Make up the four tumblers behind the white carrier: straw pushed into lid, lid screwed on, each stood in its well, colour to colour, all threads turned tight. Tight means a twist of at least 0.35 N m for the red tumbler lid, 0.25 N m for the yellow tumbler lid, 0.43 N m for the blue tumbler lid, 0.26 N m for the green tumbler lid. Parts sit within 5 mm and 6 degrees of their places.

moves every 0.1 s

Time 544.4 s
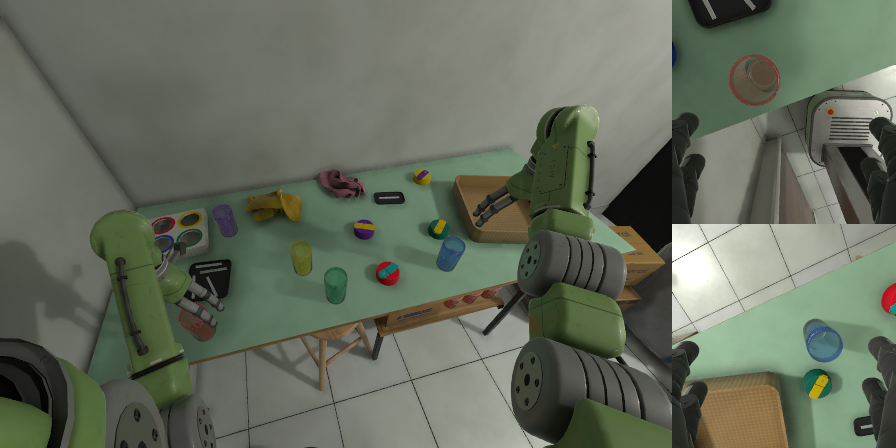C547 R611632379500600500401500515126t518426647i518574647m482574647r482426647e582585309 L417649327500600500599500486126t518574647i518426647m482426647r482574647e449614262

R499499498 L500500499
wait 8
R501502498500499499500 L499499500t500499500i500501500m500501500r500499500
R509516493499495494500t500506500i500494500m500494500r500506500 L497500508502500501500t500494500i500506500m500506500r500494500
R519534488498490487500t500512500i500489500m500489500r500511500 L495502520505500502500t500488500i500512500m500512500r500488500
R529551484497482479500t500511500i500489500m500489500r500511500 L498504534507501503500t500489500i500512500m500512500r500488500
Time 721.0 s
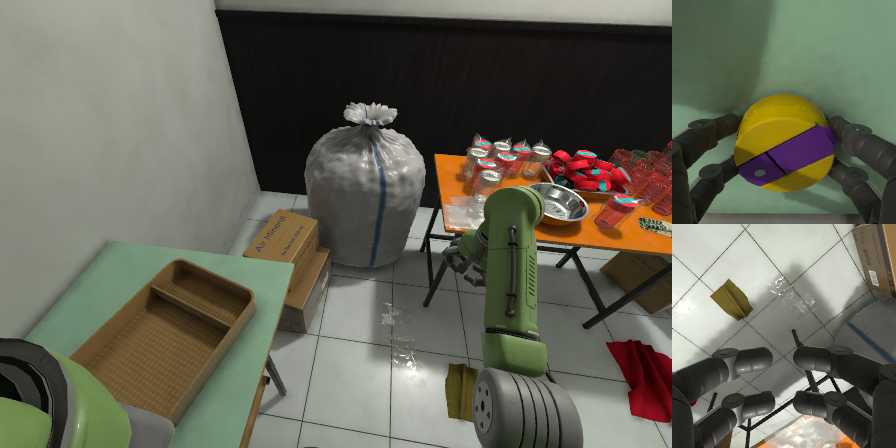C547 R581648353504598517433490573013t518485631i518514631m482514630r482485631e561609270 L308696277483598503482500402065t519540647i518459646m482461647r482540647e394620262

Lt500494499i500511499m500509499r500490499
Lt500479495i500533492m500530492r500468492
Lt500465489i500551480m500548481r500450480
Lt500461486i500556475m500552476r500446475
R505502499500502501500 L501495499m500551477r500447476
R513505500499506502500 L501487499
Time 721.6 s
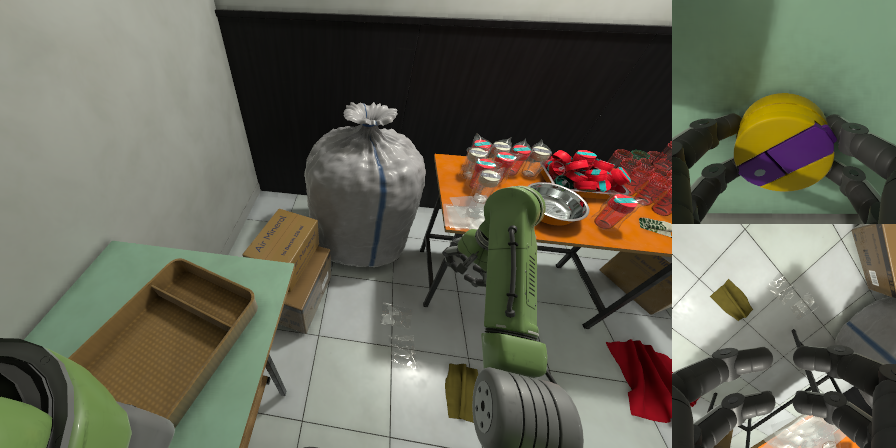C547 R581648353504598517434490574013t518485631i518514631m482514630r482485631e561609270 L308696277483599503482500402061t520538646i518460646m482463646r482537646e394620262

R526511500498514503500 L502475500t498463487r500448477
R541518499498522505500 L506463502
R551522498497526506500 L513453506
R554523496497527506500 L523448511
R547520495497524505500 L532447515
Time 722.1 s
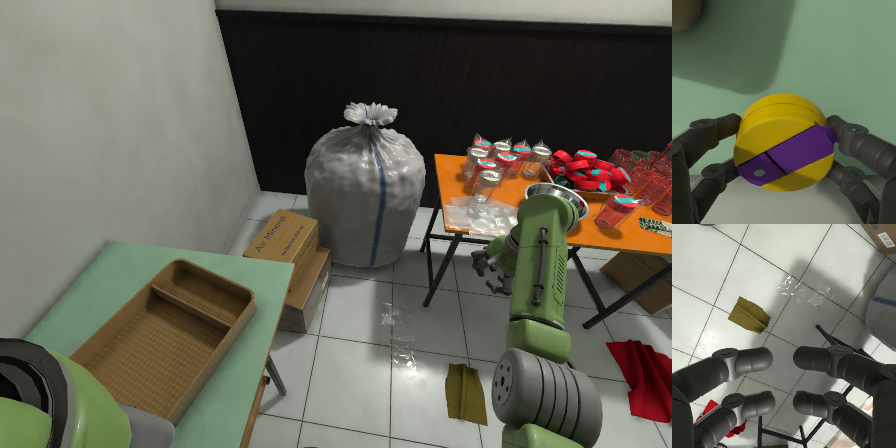C547 R599656352501599512462490592013t518485631i518514631m482514630r482485631e571608276 L312679279482598503482500402061t519538646i518460646m482463646r482537646e400621262

R535514494498518504500 L538447517
R521507495499511502500 L540447517
R508502497 L540449518
R501500498500501499500 L539456524501498498500
R500499499 L539468533502496497500e517490512
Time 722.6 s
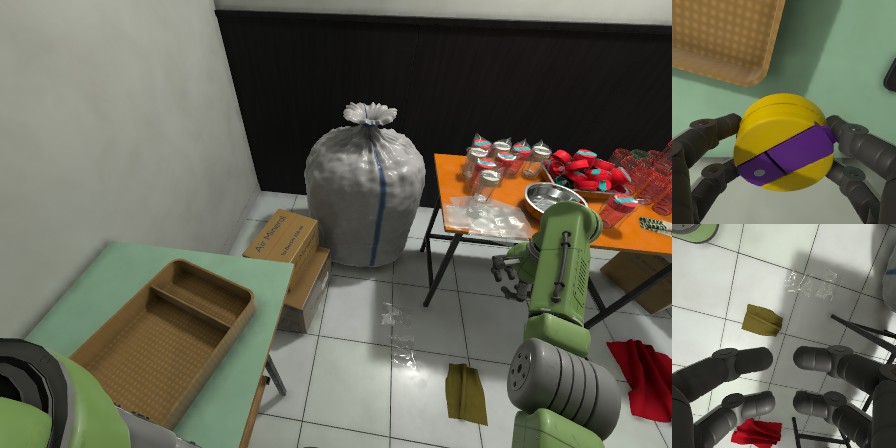C547 R611662351498600509484491598013t518485631i518514631m482514630r482485631e575607278 L333650291482598504483501401061t519538646i518460646m482463646r482537646e412617265

L540480544502495497500
L542490554503493496500
L545497558503491496500
L548500556503491496500
L551500552504491496500
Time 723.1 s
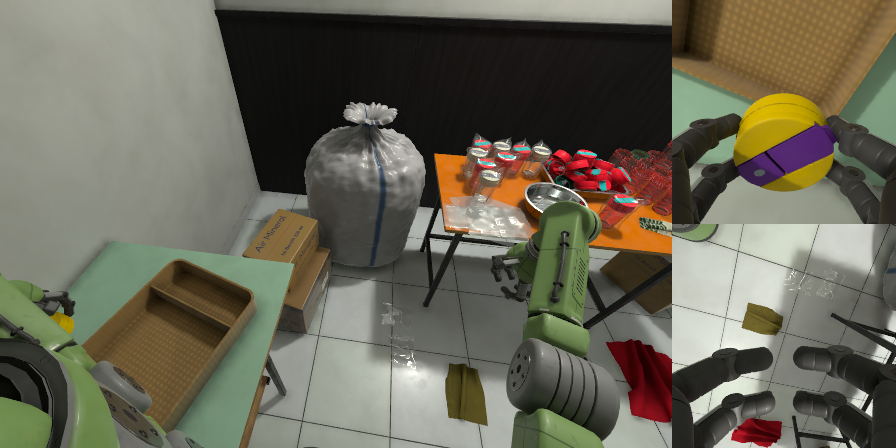C547 R611662350499600509484491598013t518485631i518514631m482514630r482485631e575607278 L355645317486599505496505400061t519538646i518460646m482463646r482537646e422614273

L554499548504491496500
L557499544504491496500
L559500541503491496500
L561500536503491496500
L563500532503491495500e522498504
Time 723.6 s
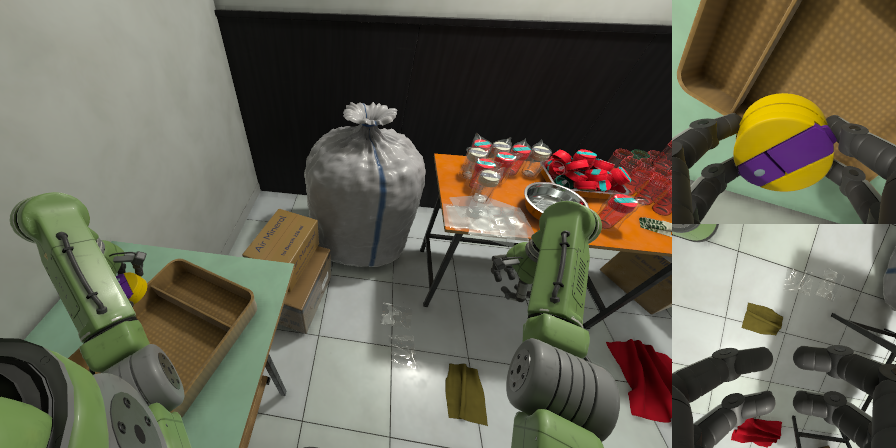C547 R611662350499600509484491598013t518485631i518514631m482514630r482485631e575607278 L385645340490599509513510401061t519538646i518460646m482463646r482537646e434611277

L564500528504491495500e521501502
L565500524503491495500e520503500
L565500519503491495500e520504499
L566500514503491496500e519505497
Re501500501 L566500510503491495500e519506496
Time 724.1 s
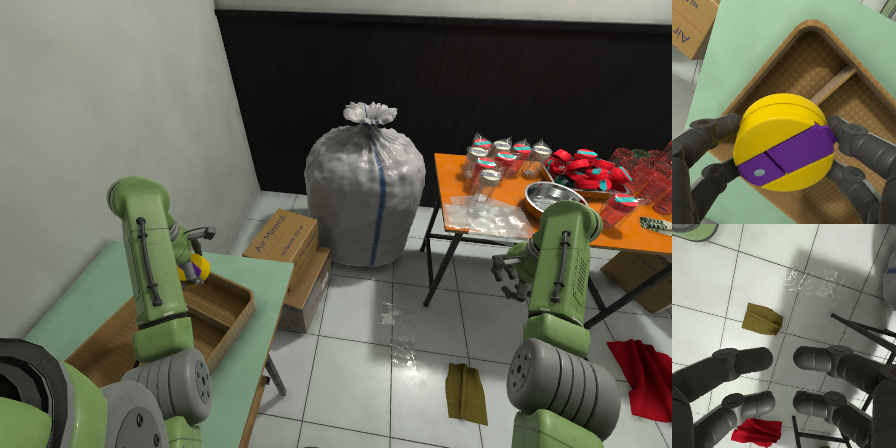C547 R611661350499600509484491598013t518485631i518514631m482514630r482485631e575607277 L418644352494599513530514406061t519538646i518460646m482463646r482537646e445612276

L566499506502491495500
L565500501502491495500
L564501497502491495500
L562501493502491495500
L558500490502492495500
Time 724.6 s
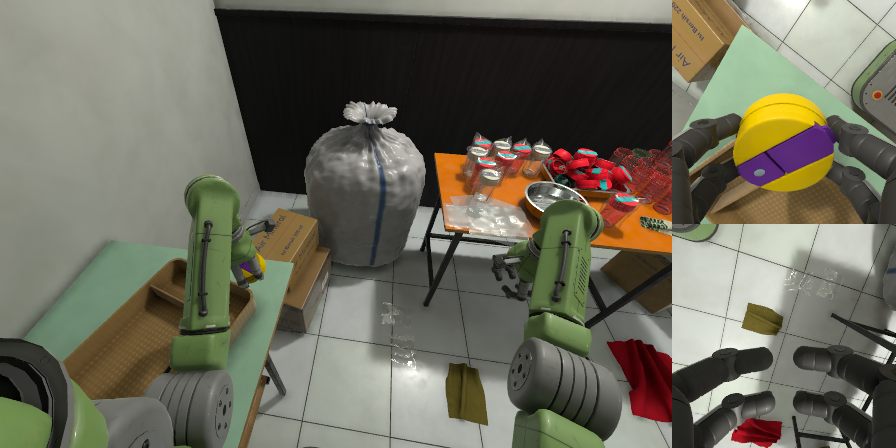C547 R611661350499600509484491598013t518485631i518514631m482514630r482485631e574606277 L448644353499599516544515412061t519538646i518460646m482463646r482537646e453611271

L548500489501493496500
L534500491501495497500
L520500494500497497500
L508500497500499498500
hold
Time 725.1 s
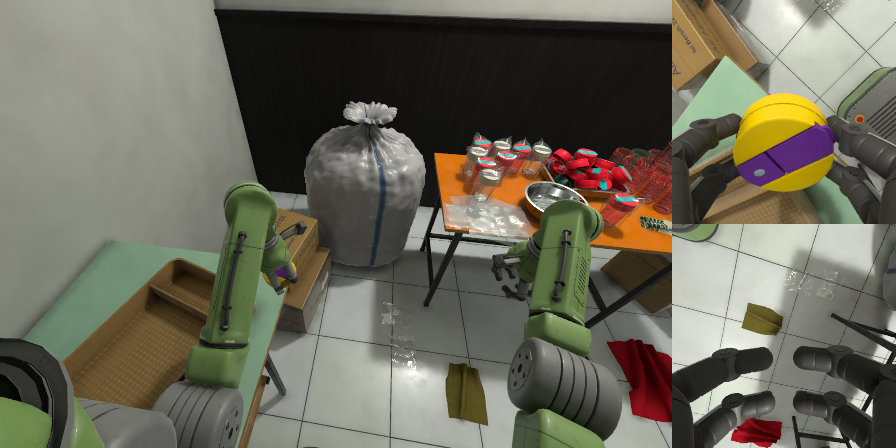C547 R611661350499600509484491598013t518485631i518514631m482514630r482485631e574606278 L467644349502598518553514416061t519538646i518460646m482463646r482537646e456612268

hold
hold
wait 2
R498499500 L499500499
hold
hold
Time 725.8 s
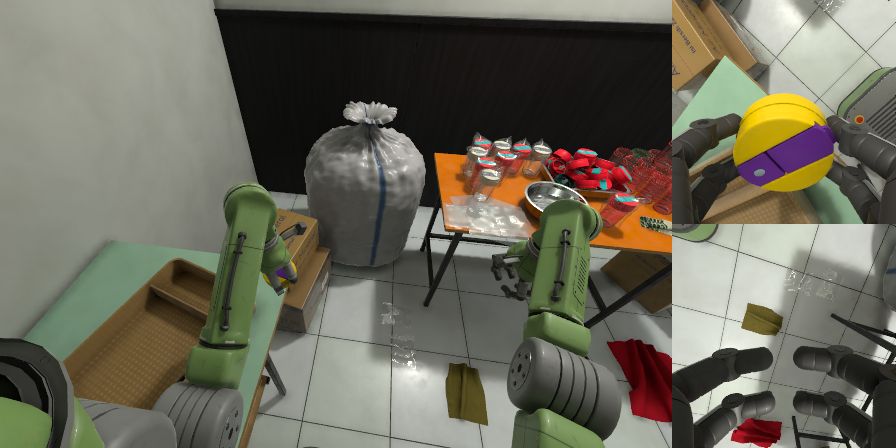C547 R610661351499600509484491598013t518485631i518514631m482514630r482485631e574606278 L467644349502598517553514416061t519538646i518460646m482463646r482537646e456612267

hold
B499500502
B497499509
B494499519
R499499498 B491498530
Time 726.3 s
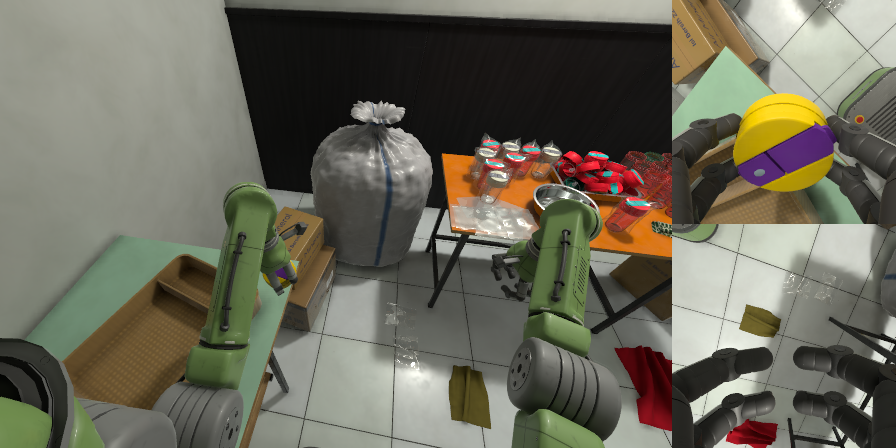C547 R610661350498600509484491598013t518485631i518514631m482514630r482485631e574606277 L467644349502598517553514416061t519538646i518460646m482463646r482537646e456612268

B488497539
B485496548
B483496556
B481495564
B479494570
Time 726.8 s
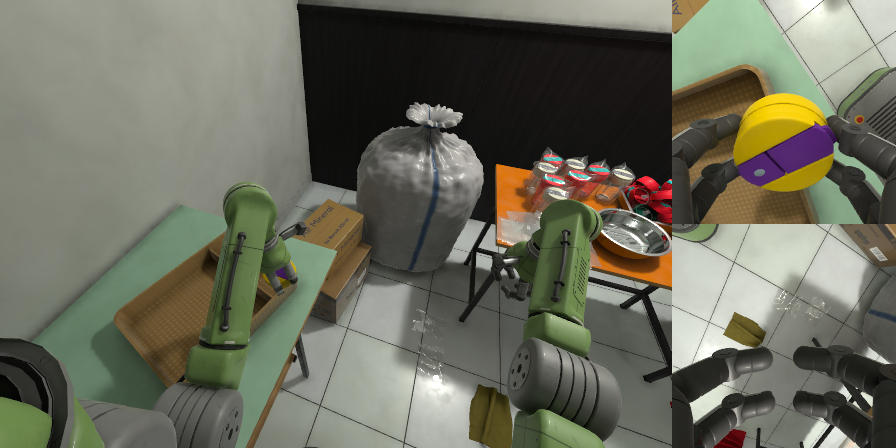C547 R610661350499600509484491598013t518485631i518514631m482514630r482485631e574606277 L467644349502598518553514416061t519538646i518460646m482463646r482537646e456612267

B477494576
B476494579
B475493582
Li501555475m501551477r501448477 B475493583
B475493583
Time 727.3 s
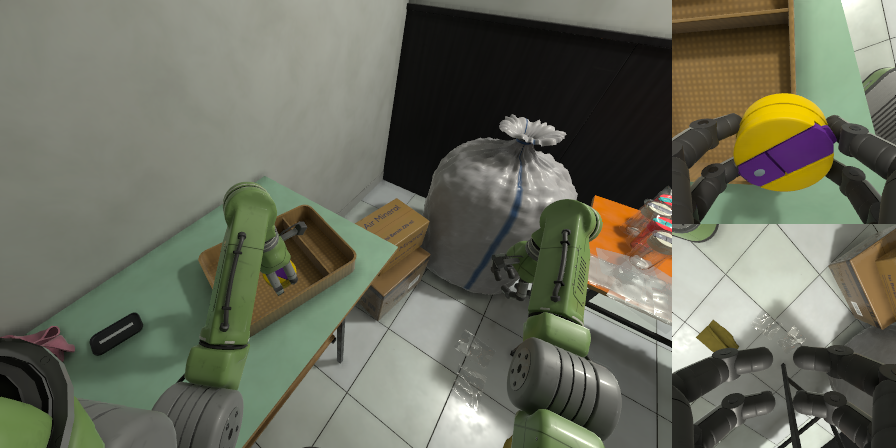C547 R611661351499600509484491598013t518485631i518514631m482514630r482485631e575606278 L468644349502598518553514416061t519538646i518460646m482463646r482537646e457612267

Li501555475m501551477r501448477 B475493582
Li501555475m501551477r501448477 B476493579
Li501555475m501551477r501448477 B477494575
Li501555475m501551478r501448477 B479495570
Li501555475m501551478r501448477 B481495564
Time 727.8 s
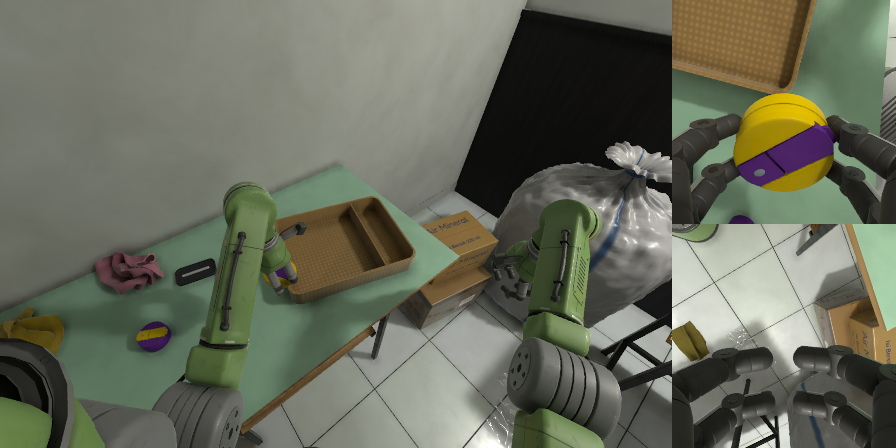C547 R610661351499600509484491598013t518485631i518514631m482514630r482485631e576606277 L467644349502598518553514416061t519538646i518460646m482463646r482537646e457612270

Li501555475m501551478r501448477 B483496557
Li501555474m501551477r501448477 B485497548
Li501555474m501551477r501448477 B488497539
Li501555475m501551478r501448477 B491497529
Li501555475m501551477r501448477 B494499519
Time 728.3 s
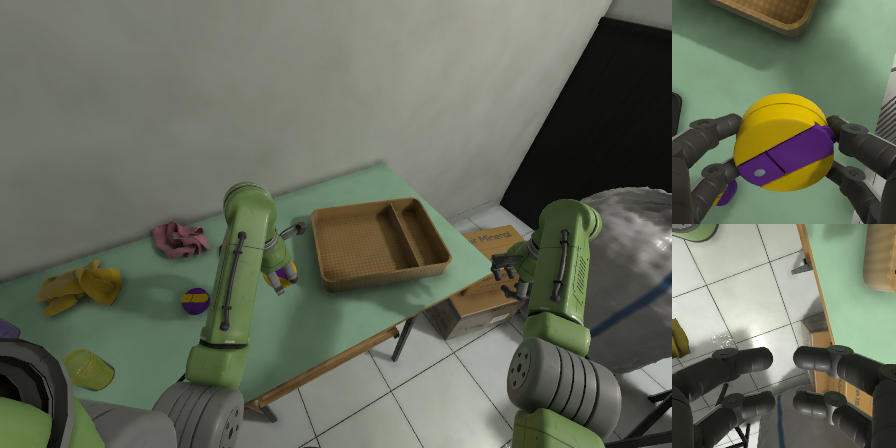C547 R611661351499600509484491598013t518485631i518514631m482514630r482485631e575606278 L468644349502598518553514416061t519538646i518460646m482463646r482537646e457612268

Li501555475m501551477r501448477 B497500509
Li501555475m501551478r501448477 B499501506
Li501555475m501551478r501448477 B500503512
Li501555475m501551478r501448477 B500506522
Li501555475m502551478r501448477 B499508533
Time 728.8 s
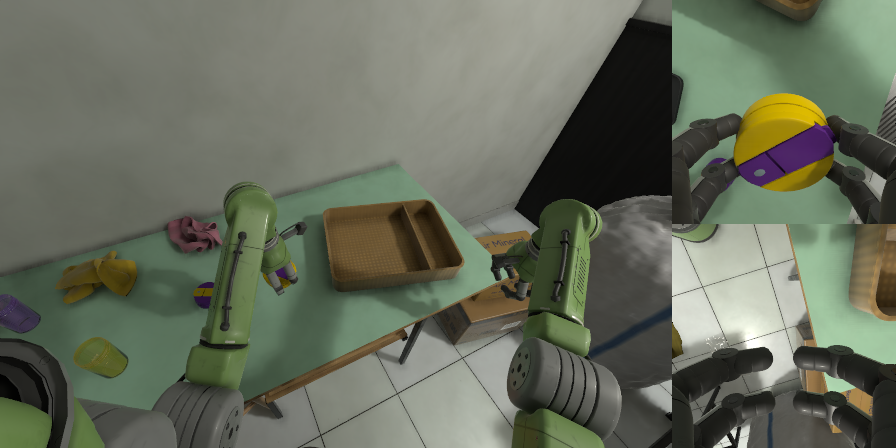C547 R610661351498600509484491598013t518485631i518514631m482514630r482485631e574606277 L467644349502598517553514416061t519538646i518460646m482463646r482537646e456612268

Li501555475m502551478r502448477 B498510543
Li501555475m502551478r502448477 B498513552
Li502555475m502551478r502448477 B498515560
Li502555475m502551478r502448477 B498517567
Li502555475m502551478r502448477 B497518573
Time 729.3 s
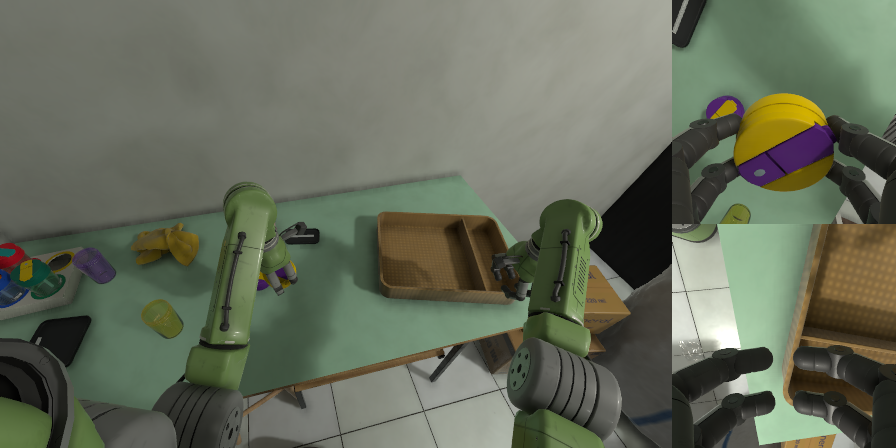C547 R610661351498600509484491598013t518485631i518514631m482514630r482485631e576606275 L467644349502598517553514416061t519538646i518460646m482463646r482537646e458612268

Li502555475m502551478r502448477 B497519577
Li502555475m502551478r502448477 B496520580
Li502555475m502551478r502448477 B496521583
Li502555475m502551478r502448477 B496521584
Li502555475m502551478r502448477 B497520583
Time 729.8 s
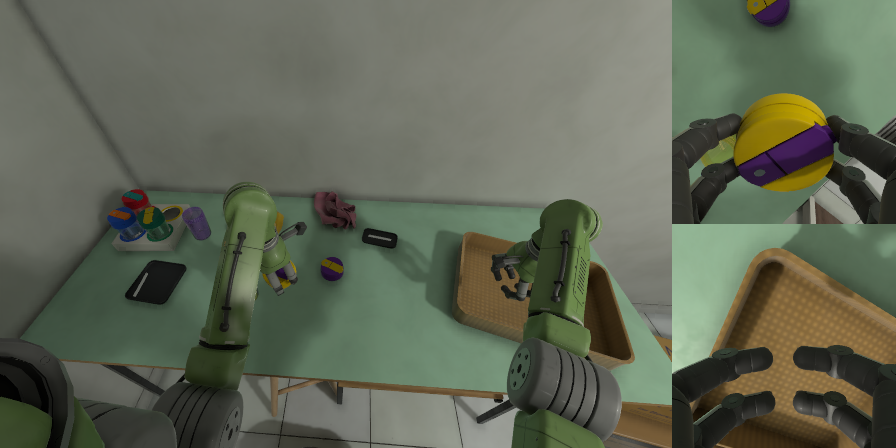C547 R610661350499600509484491598013t518485631i518514631m482514630r482485631e577606275 L467644349502598517553514416061t519538646i518460646m482463646r482537646e459612268

Li502555475m502551478r502448477 B497520580
Li502555475m502551478r502448477 B497519577
Li502555475m502551478r502448477 B497518573
Li502555475m502551478r502448477 B497516567
Li502555475m502551478r502448477 B497515560
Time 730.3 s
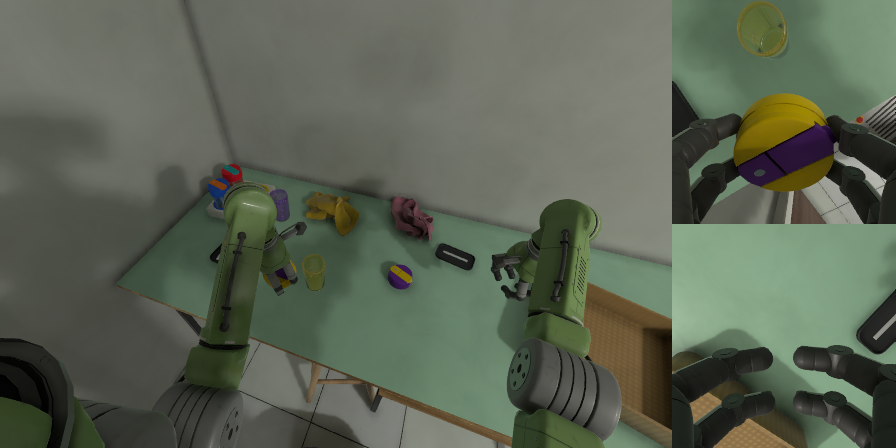C547 R610661350499600508484491598013t518485631i518514631m482514630r482485631e574606277 L467644349502598517553514416061t519538646i518460646m482463646r482537646e456612267

Li502555475m502551478r502448477 B498513551
Li502555475m502551478r502448477 B499511543
Li502555475m502551478r502448477 B499508533
Li502555475m502551478r502448477 B499505523
Li502555475m502551478r502448477 B500503512
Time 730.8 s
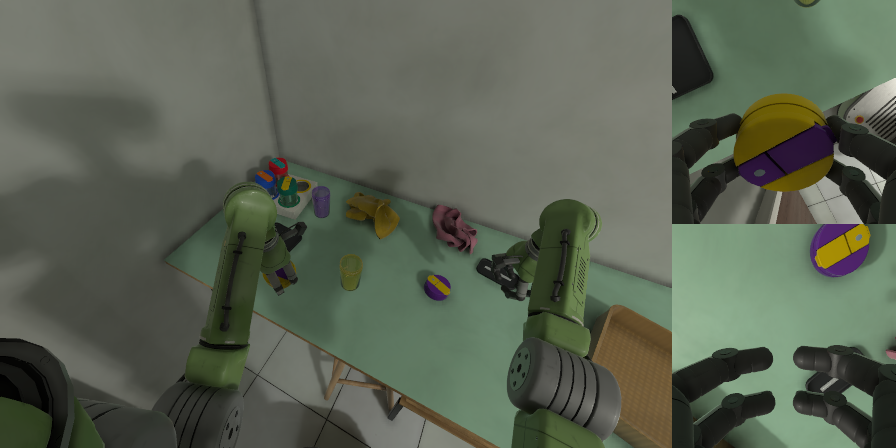C547 R611661351499600508484491598013t518485631i518514631m482514630r482485631e575606277 L468644349502598517553514416061t519538646i518460646m482463646r482537646e457612267

Li502555474m502551477r502448477 B501501506
Li502555474m502551477r502448477 B502501509
Li502555475m502551478r502448477 B505501519
Li502555475m502551478r502448477 B508502530
Li502555475m502551478r502448477 B511503539
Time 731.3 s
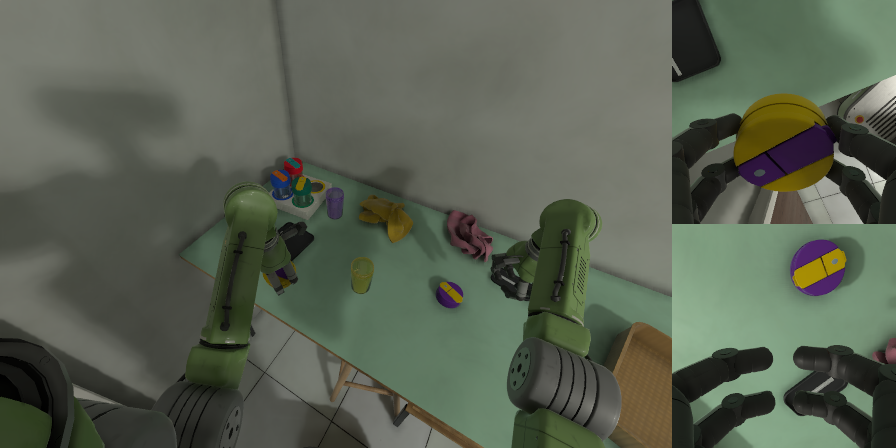C547 R610661351498600509484491598013t518485631i518514631m482514630r482485631e575606277 L467644349502598518553514416061t519538646i518460646m482463646r482537646e456612268

Li502555474m502551477r502448477 B514504548
Li502555474m502551477r502448477 B516505557
Li502555475m502551478r502448477 B518506565
Li502555475m502551478r502448477 B519506571
Li502555475m502551478r502448477 B520506576
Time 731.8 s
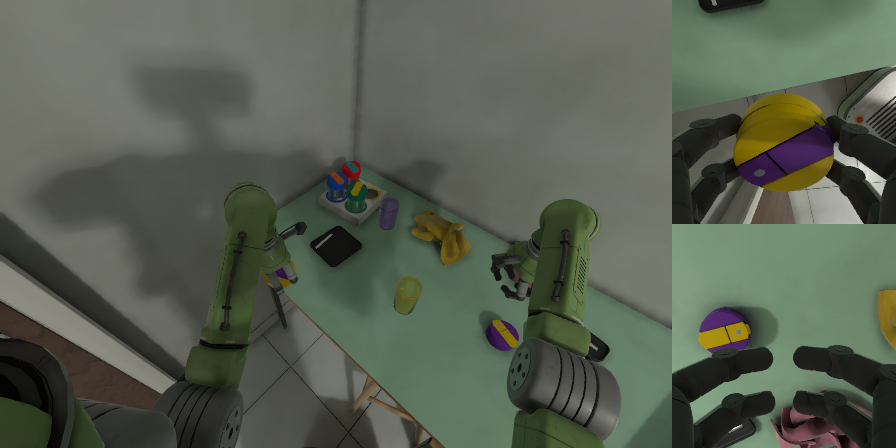C547 R610661351499600509484491598013t518485631i518514631m482514630r482485631e576606275 L467644349502598517553514416061t519538646i518460646m482463646r482537646e457612268

Li502555474m502551477r502448477 B521507579
Li502555474m502551477r502448477 B522508582
Li502555475m502551478r502448477 B523508584
Li502555475m502551478r502448477 B523507583
Li502555475m502551478r502448477 B522507582
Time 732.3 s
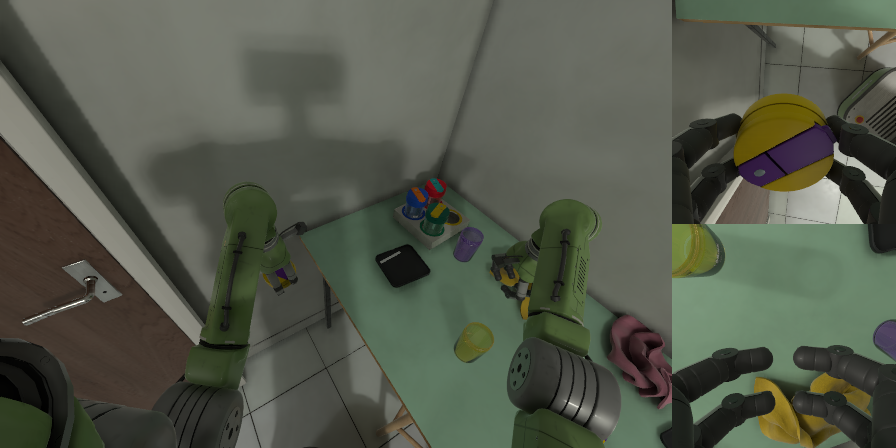C547 R610661351499600508484491598013t518485631i518514631m482514630r482485631e576606274 L467644349502598517553514416061t519538646i518460646m482463646r482537646e458612267

Li502555475m502551478r502448477 B521507579
Li502555475m502551478r502448477 B520507574
Li502555475m502551478r502448477 B519506569
Li502555475m502551478r502448477 B517505563
Li502555475m502551478r502448477 B515504556
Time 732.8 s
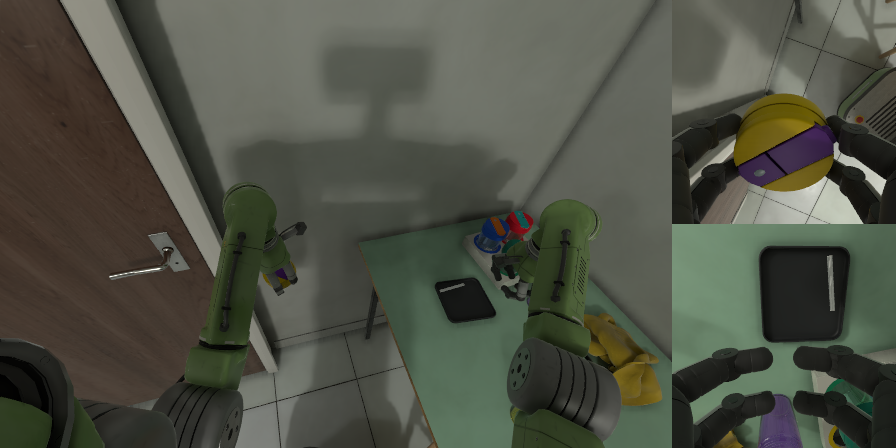C547 R610661350499600508484491598013t518485631i518514631m482514630r482485631e576606275 L467644349502598517553514416061t519538646i518460646m482463646r482537646e457612267

Li502555475m502551478r502448477 B513504547
Li502555475m502551478r502448477 B510503537
Li502555475m502551478r502448477 B507502528
Li502555475m502551478r502448477 B505501518
Li502555475m502551478r502448477
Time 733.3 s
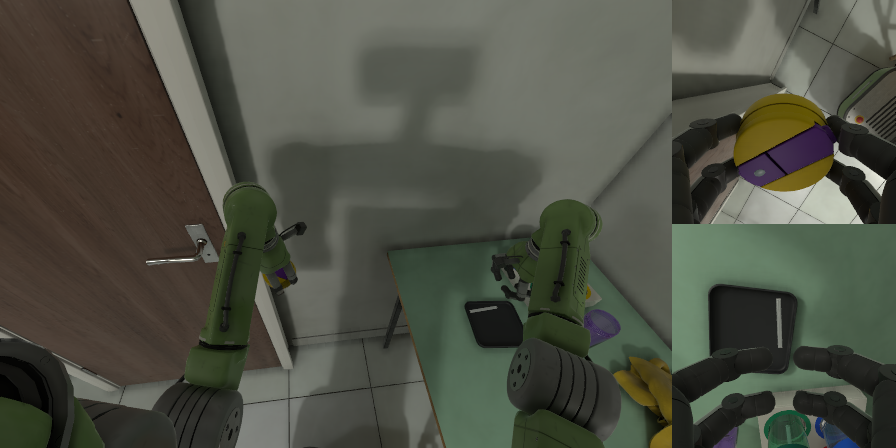C547 R611661350499600508484491598013t518485631i518514631m482514630r482485631e575606277 L467644349502598517553514416061t519538646i518460646m482463646r482537646e457612267

Li502555475m502551478r502448477
Li502555475m502551478r502448477
Li502555475m502551478r502448477
Li502555475m502551478r502448477
Li502555475m502551478r502448477
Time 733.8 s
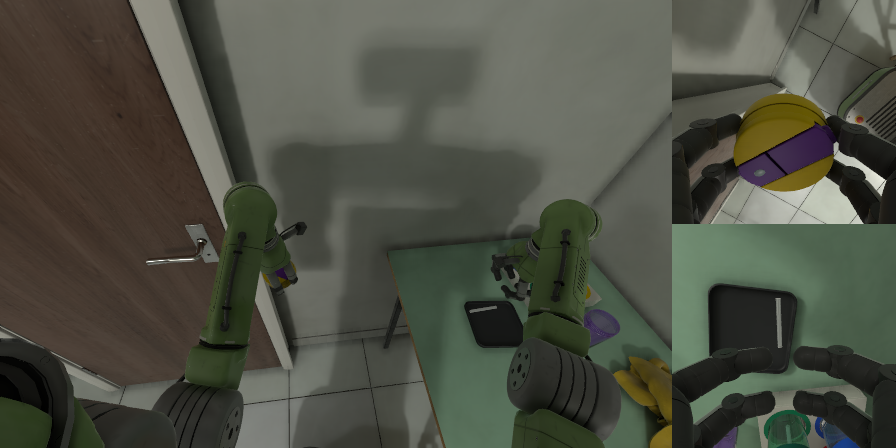C547 R610661351499600509484491598013t518485631i518514631m482514630r482485631e574606278 L467644349502598518553514416061t519538646i518460646m482463646r482537646e456612268

Li502555475m502551478r502448477
Li502555475m502551478r502448477
Li502555475m502551478r502448477
Li502555475m502551478r502448477
Li502555474m503551477r502448477
R499503499 Li502555474m503551477r503448477
R498510499 Lt499463488i502555475m503551478r503448477
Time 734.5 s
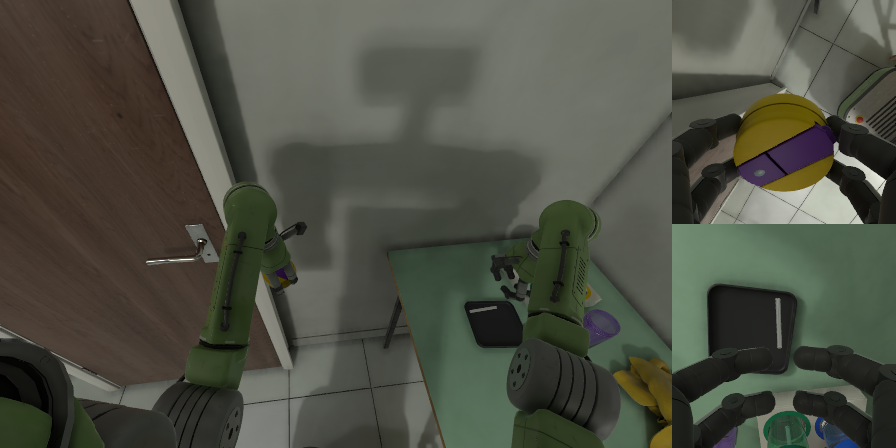C547 R610662351499600509484491598013t518485631i518514631m482514630r482485631e574606278 L467644349502598518553514416061t519538646i518460646m482463646r482537646e456612267

R497521499 Li502555475m503551478r503448477
R497532499 Li502555474m503551477r503448477
R496541499 Li502555474m503551477r503448477
R496543499 Li503555474m503551477r503448477
R496537499 Li503555474m503551477r503448477
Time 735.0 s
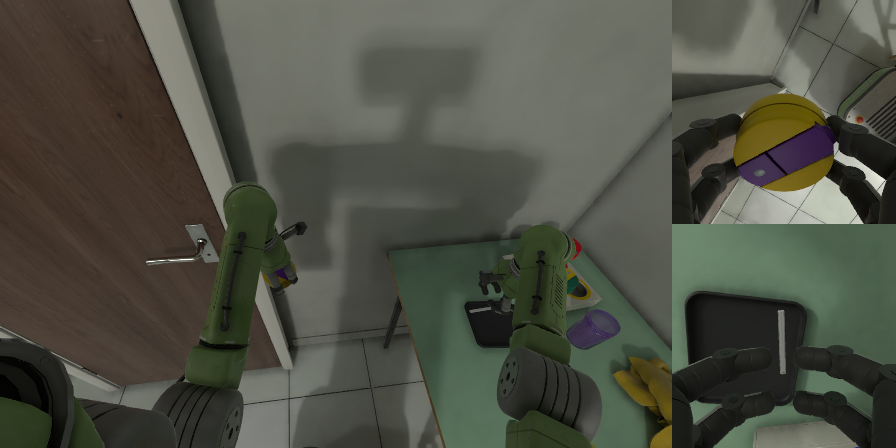C547 R609681351498600508484492598013t518485631i518514631m482514630r482485631e573614277 L467644349502598518553514416061t519538646i518460646m482463646r482537646e456612267

R497526500 Li503555474m503551477r503448477
R498515499 Li503555474m503551477r503448477
Li503555474m503551477r503448477
R499500499 Li503555474m503551477r503448477
Li503555474m503551477r503448477
Li503555474m503551477r503448477
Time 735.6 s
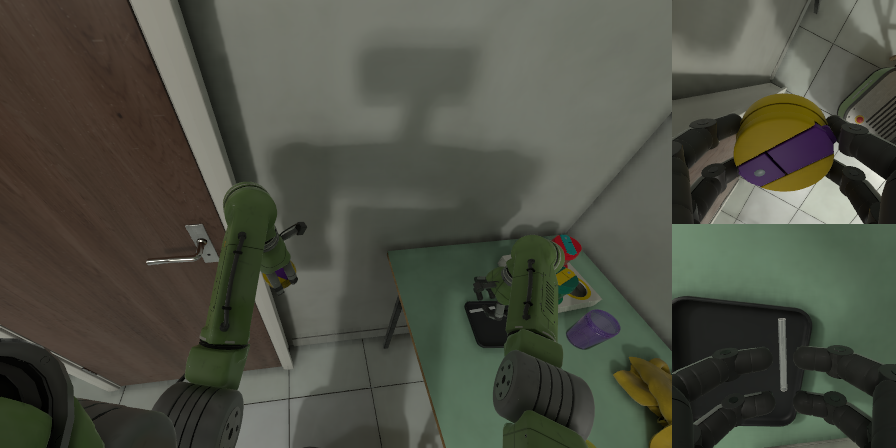C547 R608687351499600509484491598013t518485631i518514631m482514630r482485631e573617277 L467644349502598518553514416061t519538646i518460646m482463646r482537646e456612267

R500502499 Li503555474m503551477r503448477
R500507499 Li503555474m503551477r503448477
R499515499 Li503555474m503551477r503448477
R498522499 Li503555474m503551477r503448477
R498523499501500500500 Li503555474m503551477r503448477
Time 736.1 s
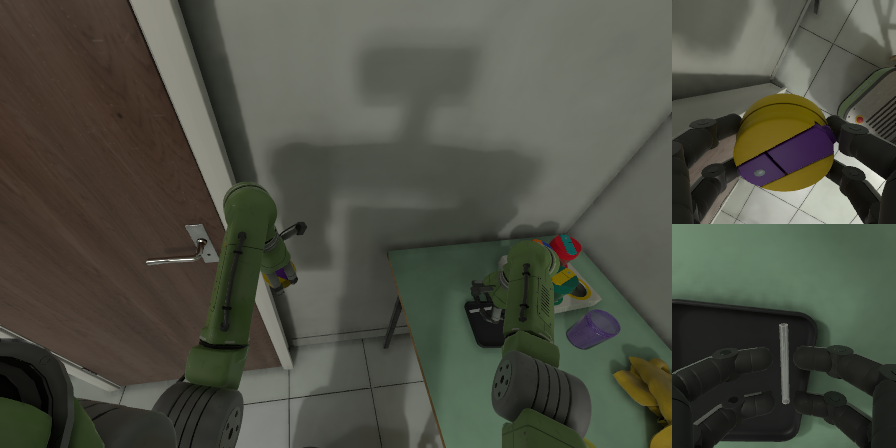C547 R608693351498600508484491598013t518485631i518514631m482514630r482485631e573618278 L467644349502598518553514416061t519538646i518460646m482463646r482537646e456612267

R499519499 Li503555474m503551477r503448477
R500513498 Li503555474m503551477r503448477
R500507497 Li503555474m503551477r503448477
R500503496499500499500 Li503555474m503551478r503448477
R500501495498500499500 Li503555474m503551478r503448477
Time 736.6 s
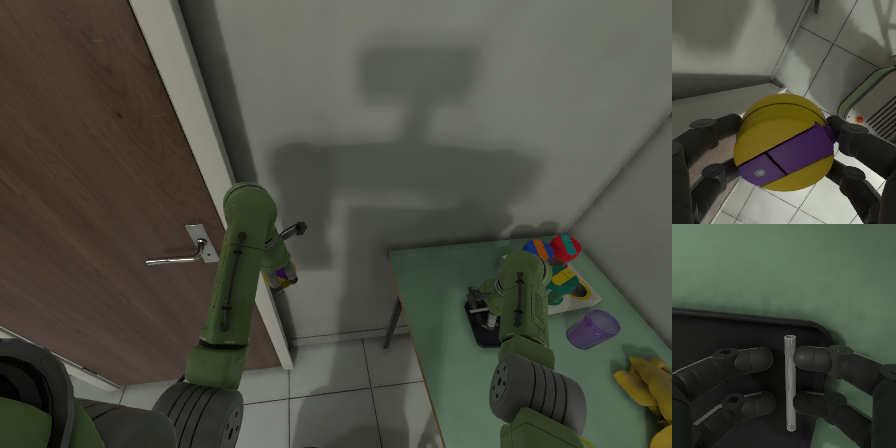C547 R608699350499600509484491598013t518485631i518514631m482514630r482485631e573621278 L467644349502598518553514416061t519538646i518460646m482463646r482537646e456612267

R500500495497500500500 Li503555474m503551477r503448477
R500500496497500500500 Li503555474m503551477r503448477
Rm500501501 Li503555474m503551478r503448477
R499499498499500500500 Li503555474m503551478r503448477
R499499498499500500500 Li503555474m503551478r503448477
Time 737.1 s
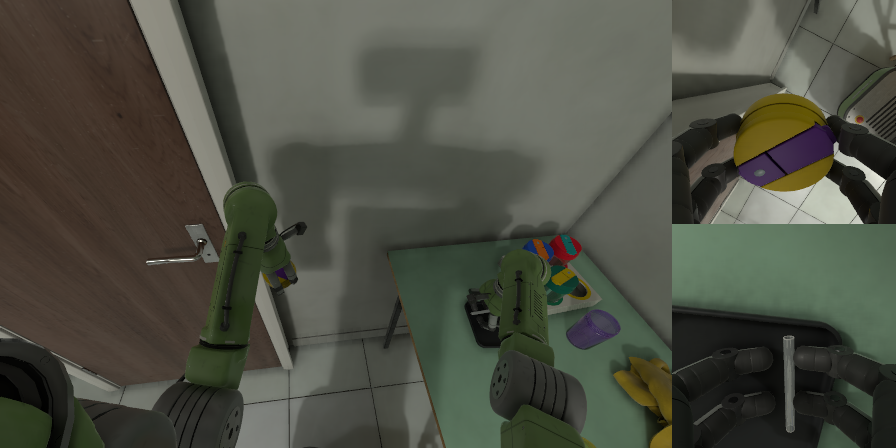C547 R608699349499600505484495599013t518485631i518514631m482514630r482485631e574620278 L467644349502598517553514416061t519538646i518460646m482463646r482537646e456612267

Li503555474m503551478r503448477
Li503555474m503551478r503448477
Rt500505500i500495500m500495500r500505500 Lt499469491i503547481m503544484r503455483
Lt498475494i504540487m504536489r504463488
Rt500505500i500494500m500495500r500505500 Lt498479496i504535490m504531492r504468492
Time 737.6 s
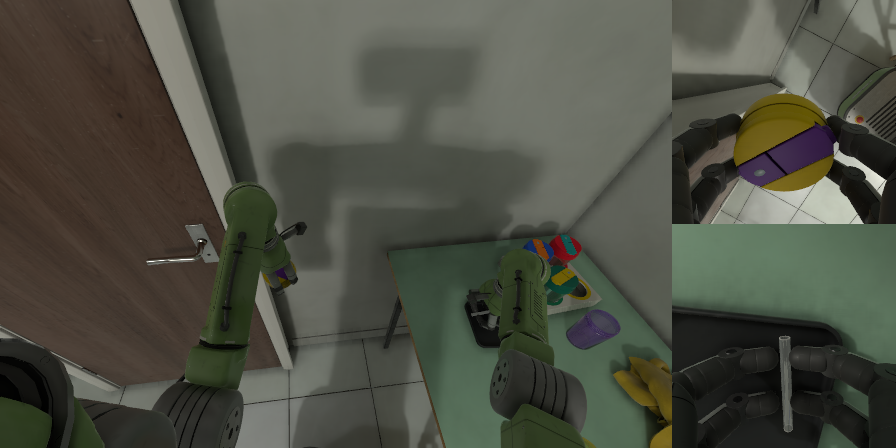C547 R608699349499600505484495599005t518489631i518511631m482511631r482489631e574620279 L467644349502598517553514416062t519538646i518460646m482463646r482538646e456612267

Rt500504500i500494500m500494500r500505500 Lt498481497i504532492m504528494r504472493
Rt500504500i500494500m500494500r500505500 Lt499483497i504529492m504525494r504474494
Rt500499499i500499499m500499499r500503499 Lt499484497i504527493m504523495r504476494
Rt500502497i500494496m500495496r500505496 Lt499485498i504525494m504521496r504477495
Ri500494495m500494495r500506495 Lt499486498i504524495m504520496r504478496
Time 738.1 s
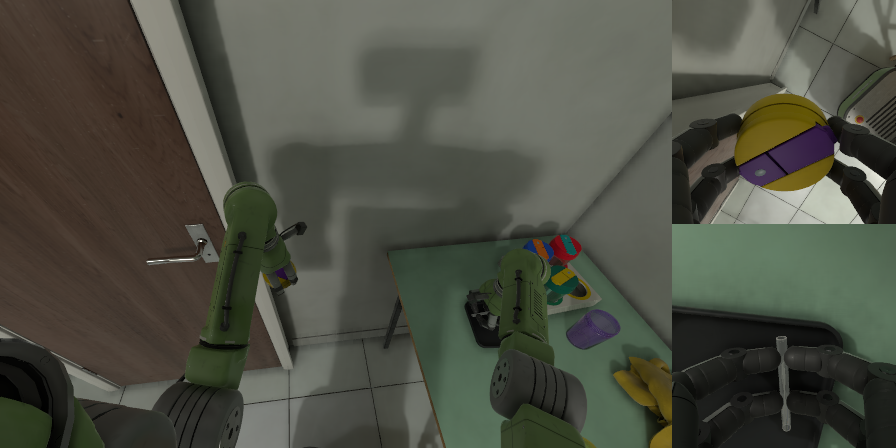C547 R608699349499600504484495599002t518491630i518508631m482509631r482491631e574620279 L467644349502598518553514416063t518539646i518460646m482463646r482539646e456612268

L504497502499499499500i504523495m504519497r504479496
R500497499t500503499i500494497r500506497 L511493506498498498500t499486498i504523495m504518497r504479496
R500490499t500503498i500493496m500493496r500507496 L523488512497497496500i504522495m504518497r504479496e507494525
R499479500t500504498r500508496e500497501 L537482518495495494500t499487498i504522495m504518497r504480496e512490537
R495472502501495502500i500492495m500492495r500509495e499499500 L548476521493494493500i504522495m504518497r504480496e517483543
